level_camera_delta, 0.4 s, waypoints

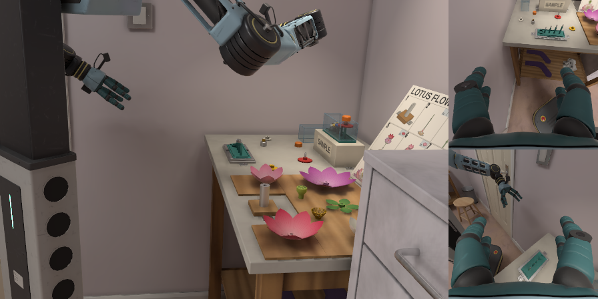R 45 100 1288, -77 33 55, 54 -13 83, 112, tips 19 -66 131, 19 66 131, -19 66 131, -19 -66 131. L -315 279 1464, 80 57 19, 23 0 -97, 112, tips 19 66 131, 19 -66 131, -19 -66 131, -19 66 131. Base. Camera 1218, 1 29 96, 100 -4 0

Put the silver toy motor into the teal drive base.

R500500500 L500500500 B517461636
